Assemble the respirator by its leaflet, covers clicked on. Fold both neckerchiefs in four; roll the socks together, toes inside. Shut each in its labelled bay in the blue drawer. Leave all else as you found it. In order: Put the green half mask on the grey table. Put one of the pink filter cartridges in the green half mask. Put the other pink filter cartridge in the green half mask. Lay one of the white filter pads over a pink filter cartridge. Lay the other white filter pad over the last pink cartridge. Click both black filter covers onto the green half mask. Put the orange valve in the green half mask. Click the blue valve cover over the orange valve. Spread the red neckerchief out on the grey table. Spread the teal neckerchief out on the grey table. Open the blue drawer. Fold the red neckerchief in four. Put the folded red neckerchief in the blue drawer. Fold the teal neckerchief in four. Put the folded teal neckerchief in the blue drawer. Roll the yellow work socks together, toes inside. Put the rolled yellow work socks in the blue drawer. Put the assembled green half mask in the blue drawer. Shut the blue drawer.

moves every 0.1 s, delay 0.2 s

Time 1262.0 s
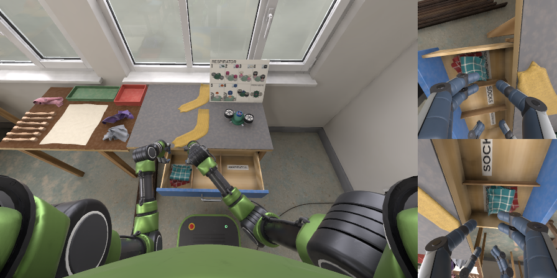C558 R469698345469594512506514401036t500473645i512526646m488526646e544657255 L438700345509599513521486597020t500519645i512482647m488482647e444658236 E500557

R512494499500502498500 L503528491t500499500i500501500m500502500
R512494499500502498500 L503528491501498500500t500489497i500509498m500509498
R512494499500502497500 L503529491501498500500t500483492i500514494m500514494
R512494499500502497500 L503529491502497501500t500501501i500500501m500500501
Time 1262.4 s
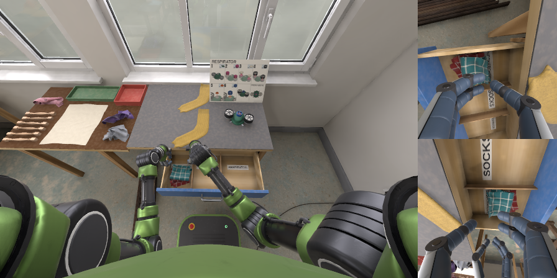C558 R473696345471595512504514401036t500473645i512526646m488526646e545657255 L439709343509599514518485597007t500513644i512488645m488488646e445658233 E500557

R512493498500502497500 L502529491t500497499i500503499m500504499
R512493498500502498500 L502529492501498501500t500509505i500493503m500493503
R513494498500502498500 L502529494501498500500i500495502
R513494499500502498500 L501529496
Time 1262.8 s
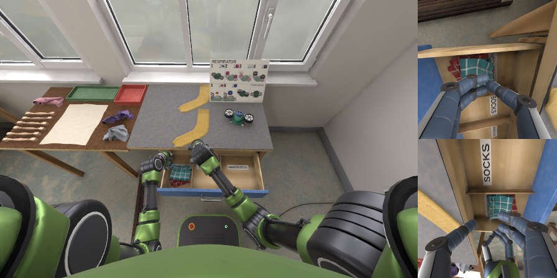C558 R477694344475596513502514401036t500473645i512526646m488526646e545658254 L440719340508598515516484597000t500506642i512494644m488494644e445657230 E500557

R513494499500503497500 L501529498
R512494499500503497500 L501529499i500499501
R512494499500502497500 L501529501
R512494499500502497500 L501526507
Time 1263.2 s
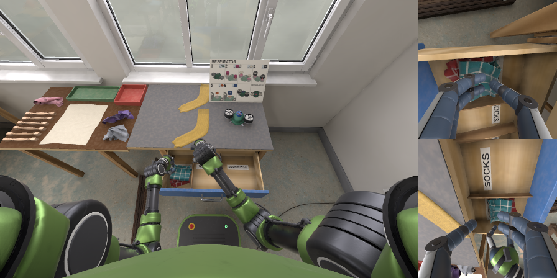C558 R481692344478597513499514401036t500473645i512526646m488526646e546658253 L440729340508598516514483598007t500513645i512489646m488489646e445658230 E500557

R512494498500502497500 L501523514
R511494499500502498500 L502517519
R510495499500502498500 L502513519
R508496499 L501508517
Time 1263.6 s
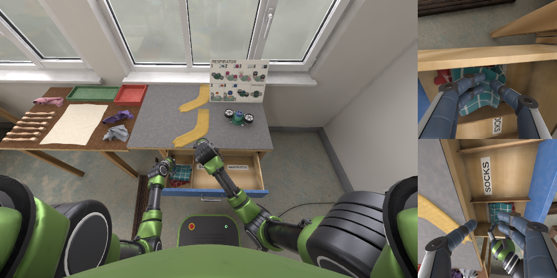C558 R485690344481597514497514401036t500473645i512526646m488526646e547658252 L440738342508598516514483598008t500513645i512488647m488488646e444658237 E500557

R506497499500501499500 L501505513
R504497499 L501503508
hold
L500500500
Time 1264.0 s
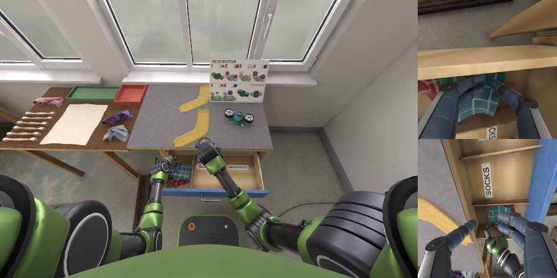C558 R488689344483598514496514401036t500473645i512526646m488526646e547658252 L441741348508598516514483597008t500513645i512488647m488488646e443658242 E500557

hold
hold
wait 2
L500491499t500505501i500496500m500495501
L500482499t500513501i500487500m500487501
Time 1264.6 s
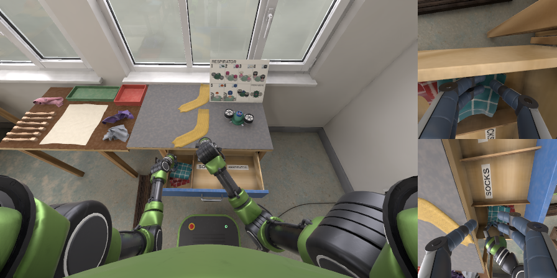C558 R488689344483598514496514401036t500473645i512526646m488526646e547658252 L441742349508598516514483597007t500513645i512488647m488488646e443659242 E500557

L500471499t500515500i500485500m500485500
L500464499
L500458499500501501500
L500455499500502501500
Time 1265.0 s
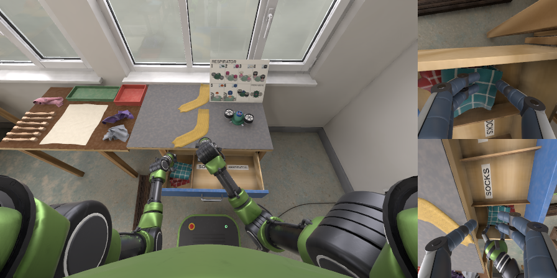C558 R488689344483598514496513401036t500473645i512526646m488526646e547658252 L440734348508598516514483597035t500527646i512475647m488475647e444658240 E500557

L500453499499504501500t500501500
L499453500499506501500
L499453501498508501500
L499453501498510501500
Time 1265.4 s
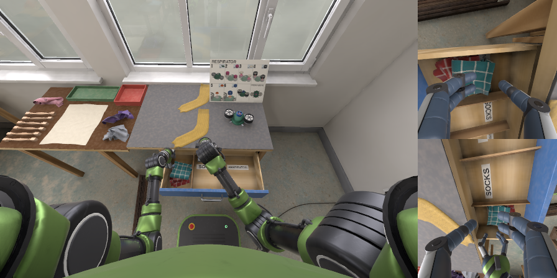C558 R488689344483598514496513401036t500473645i512526646m488526646e547658252 L440716349507599515519484597039t500529645i512473647m488473646e444658237 E500557

L499454503498512502500
L499456505499513502500
L499460508500514502500
L500464510500515502500
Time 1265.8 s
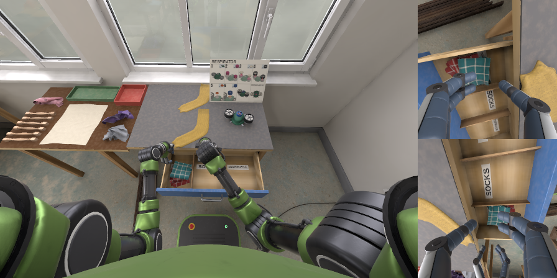C558 R488689344483598514496513401036t500473645i512526646m488526646e547658252 L440703350507599513531486594039t500529645i512472647m488473646e444658241 E500557

L501469510500515502500
L501474509500514501500
L501479507500511501500
L501484505500508501500
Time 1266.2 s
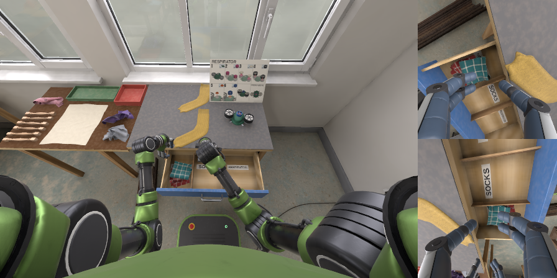C558 R488689344483598514496513401036t500473645i512526646m488526646e547658252 L440691353507599512549486586039t500529645i512472647m488473646e442658248 E500557

L500490503
L500495501500502500500
hold
hold
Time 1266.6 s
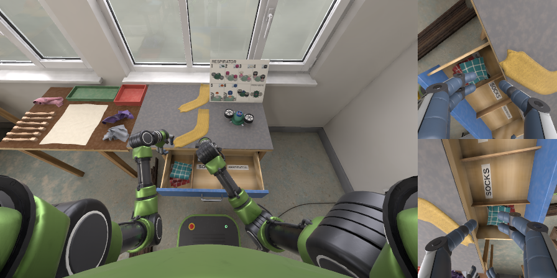C558 R488689344483598514496514401036t500473645i512526646m488526646e547658252 L440688354507599511553487584039t500529645i512472647m488473646e442658251 E500557

hold
B503501500
B511504500
B522509500
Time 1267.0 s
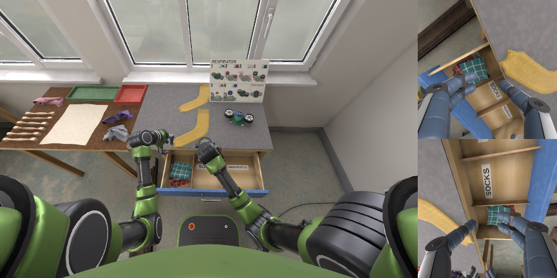C558 R488689344483598514496514401036t500473645i512526646m488526646e547658252 L440688355507599511553486584039t500529645i512472647m488473646e441658252 E500557

B533513500
B543517500
B550520500
B554521499
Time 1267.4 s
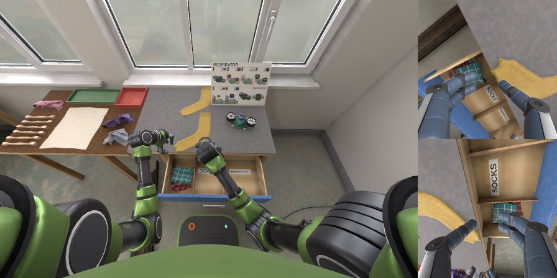C558 R487687348483597514497514401036t500473645i512526646m488526646e547657258 L438686358507599512552486584039t500529645i512472647m488473646e441657256 E500557

R500500499 B555521499
B553521500
B549520500
B543517500
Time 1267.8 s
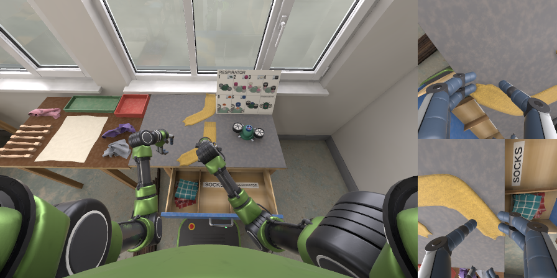C557 R486687352483598514495513401036t500473645i512526646m488526646e545656259 L438686363507599511554487583039t500529645i512472647m488473646e439656260 E500557

B534513500
B523509500
B511504500
hold
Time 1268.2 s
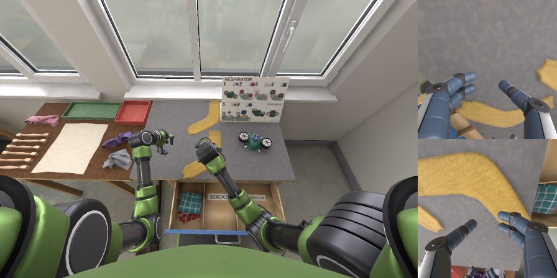C557 R488687348483598514495513401036t500473645i512526646m488526646e547656255 L439686359508599511553487583039t500529645i512472647m488473646e441656255 E500557

hold
hold
hold
hold
